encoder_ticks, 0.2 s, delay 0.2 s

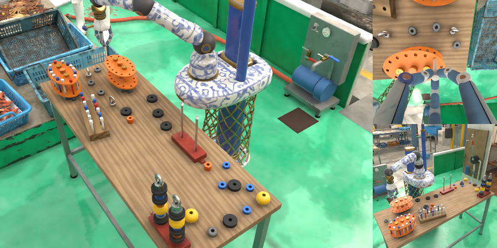R joints 27 51 -52 74 39 73 46, 372 -460 239, -1 -1 -100, -57 -82 2, 9, tips 0 -11 146, 11 7 146, -11 7 146. Torso joints 578. Base. Camera 1098 1300 1326, -44 -60 -67, -82 58 1
2352,2624,1453,2890,2488,2883,2568,9,0,-11,146,11,7,146,-11,7,146,578,0,0,2048

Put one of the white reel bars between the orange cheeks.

2351,2670,1466,2927,2526,2821,2543,22,0,13,130,-19,-12,119,20,-11,121,578,0,0,2048
